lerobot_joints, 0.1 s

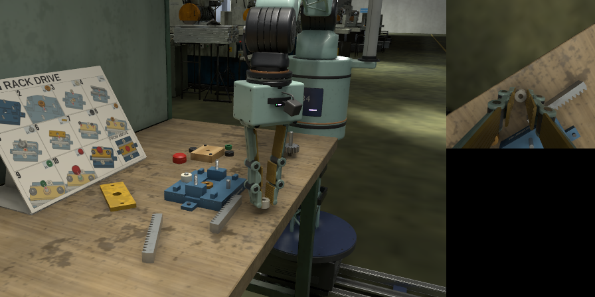R joints -7 69 57 0 54 -43, 1054 128 42, 0 0 -100, 77 -64 0, 24. Torso joints 235. Base. Camera 1849 387 401, -87 -39 -30, -41 91 1
{"j1.pos": -7.2, "j2.pos": 68.8, "j3.pos": 56.7, "j4.pos": -0.1, "j5.pos": 54.4, "j6.pos": -43.1, "grip.pos": 14, "t1.pos": 235.3, "forward.pos": 0.0, "left.pos": 0.0, "turn_left.pos": 0.0}

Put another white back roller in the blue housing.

{"j1.pos": -5.7, "j2.pos": 65.8, "j3.pos": 60.0, "j4.pos": -0.1, "j5.pos": 54.1, "j6.pos": -43.1, "grip.pos": 8, "t1.pos": 235.4, "forward.pos": 0.0, "left.pos": 0.0, "turn_left.pos": 0.0}
